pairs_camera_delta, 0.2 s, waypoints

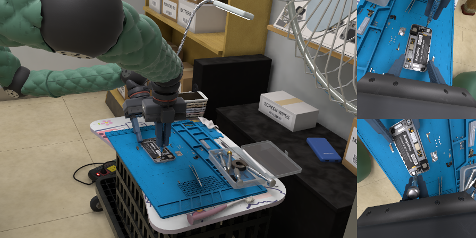R -44 61 1145, -6 90 43, 96 -7 29, 10. L -87 53 1257, 25 94 -22, -89 14 -43, 57. Base. Camera 618, 6 -90 -43

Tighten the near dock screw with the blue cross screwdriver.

R: position x=+1 y=+1 z=+1 rotation rx=-1.3 ry=+17.5 rz=+8.4 grip=-9 | L: position x=+0 y=+2 z=+1 rotation rx=+0.3 ry=+0.1 rz=+0.0 grip=+1 | base forward=+0 left=+0 turn_left=+0.0
